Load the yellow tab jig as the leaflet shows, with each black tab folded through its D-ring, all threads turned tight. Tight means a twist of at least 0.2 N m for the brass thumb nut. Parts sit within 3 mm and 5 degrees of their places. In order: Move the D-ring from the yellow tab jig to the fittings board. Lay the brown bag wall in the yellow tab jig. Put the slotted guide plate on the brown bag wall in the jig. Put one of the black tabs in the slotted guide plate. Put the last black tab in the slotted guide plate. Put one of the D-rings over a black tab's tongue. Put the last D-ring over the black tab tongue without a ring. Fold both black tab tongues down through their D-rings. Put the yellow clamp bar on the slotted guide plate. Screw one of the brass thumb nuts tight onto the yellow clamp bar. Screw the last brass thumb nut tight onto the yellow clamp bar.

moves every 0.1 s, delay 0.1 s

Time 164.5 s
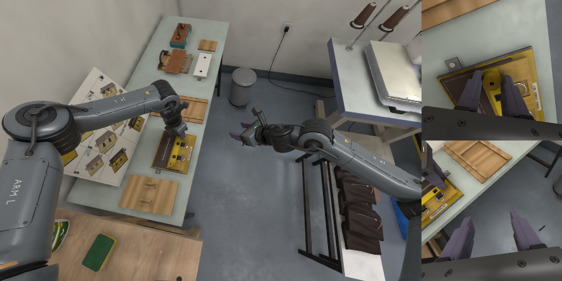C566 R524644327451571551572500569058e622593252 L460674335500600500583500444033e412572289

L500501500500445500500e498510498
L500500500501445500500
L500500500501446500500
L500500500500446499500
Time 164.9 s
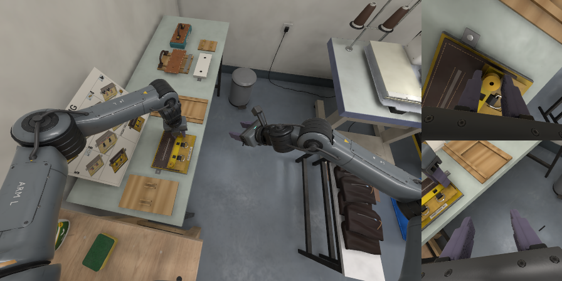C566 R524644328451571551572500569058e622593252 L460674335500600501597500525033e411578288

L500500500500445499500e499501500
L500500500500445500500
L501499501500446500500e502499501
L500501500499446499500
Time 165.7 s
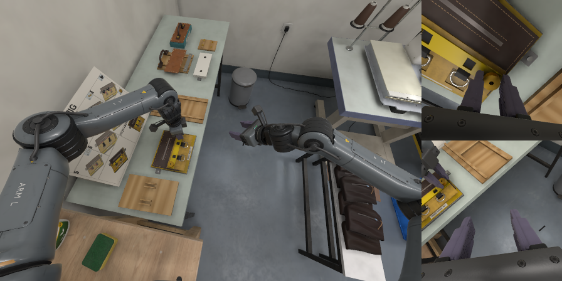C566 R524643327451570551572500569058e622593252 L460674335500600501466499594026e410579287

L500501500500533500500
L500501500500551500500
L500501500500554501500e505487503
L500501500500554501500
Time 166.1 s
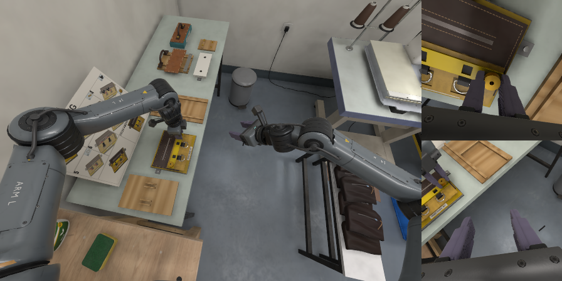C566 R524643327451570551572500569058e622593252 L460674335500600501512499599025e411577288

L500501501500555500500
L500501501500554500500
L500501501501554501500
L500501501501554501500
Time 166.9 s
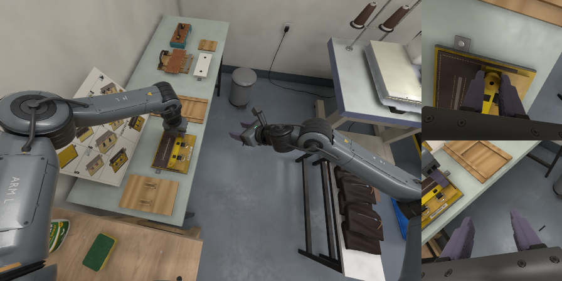C566 R524644327451571551572500569058e622593252 L460674335500600500598500479025e415566290

L500501501500554500500e502496501
L500500500500554500500e500503499
Re500498501 L500500500500550501500
L499500500500532501500e502497501
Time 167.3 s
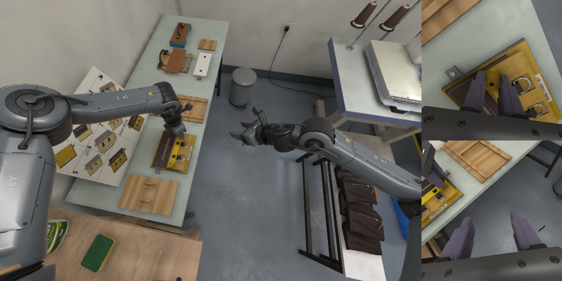C566 R524642327451571551572500569058e622592252 L460672335500600500551500414024e416562290

L499500500500512500500
hold
hold
L499500500500523501500e500503500
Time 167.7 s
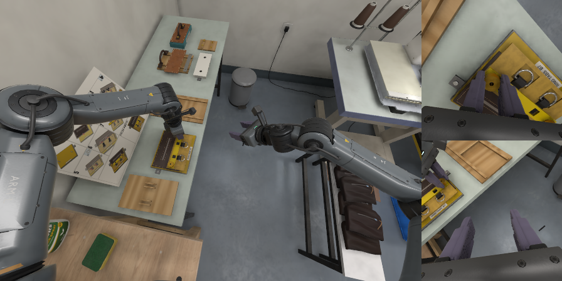C566 R524644327451571551572500569058e622593252 L460674335500600500535500406024e417563290

L499500500500541501500
L500500501500529500500e501500500
L501500501500511500500
hold
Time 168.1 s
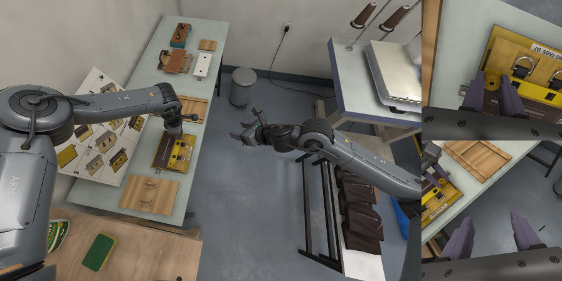C566 R524643327451571551572500569058e622593252 L460674335500600500496500400025e417563290

hold
L500500500501500499510
hold
L500500500500500500500
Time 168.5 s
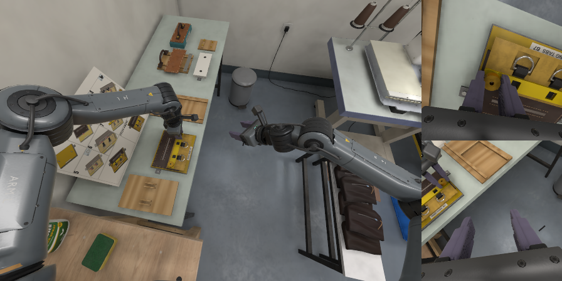C566 R524643327451571551572500569058e622593252 L460674335500600501496501400025e416563290

hold
hold
L500500500
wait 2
L500488500
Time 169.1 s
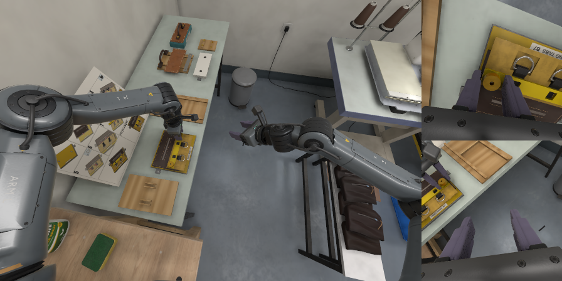C566 R524643327451571551572500569058e622593252 L460674335500600501496501400035e416563290

L500473498500500500506
L498460493
L497452486500500500521
L496451480
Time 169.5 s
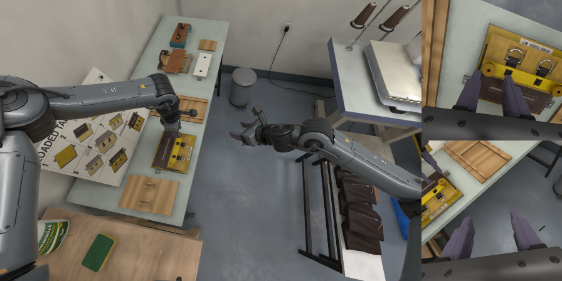C566 R524643328451570551572500569058e622593252 L459660333500600501496501400035e413556288

L495456477
L496466480
L498478486
L499490493
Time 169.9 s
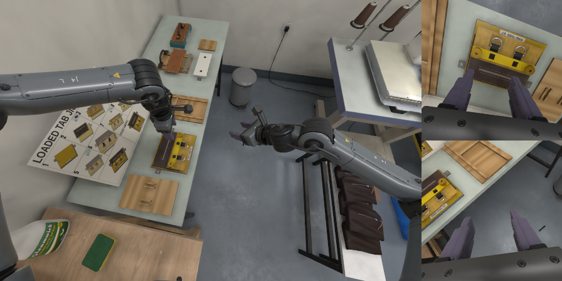C566 R524643327451570551572500569058e622593252 L457643324500600501495501400056e404544283

hold
hold
hold
L500500500
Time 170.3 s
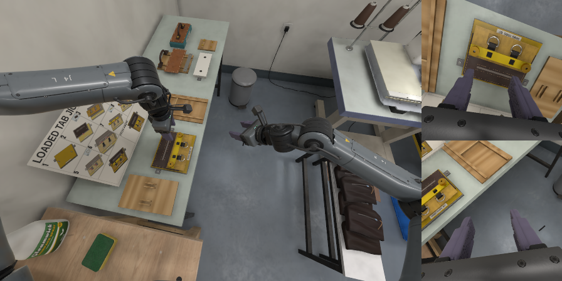C566 R524643327451571551572500569058e622593252 L457641323500600501495501400056e402543282

hold
hold
hold
hold
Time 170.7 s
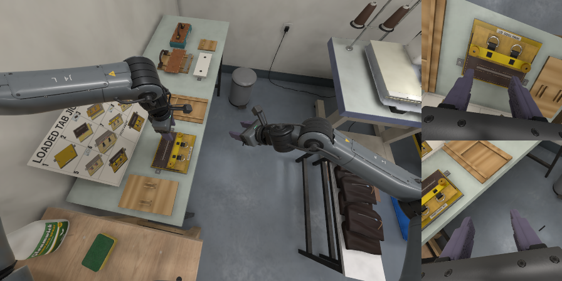C566 R524643327451571551572500569058e622593252 L457641323500600501495501400056e402543282

done
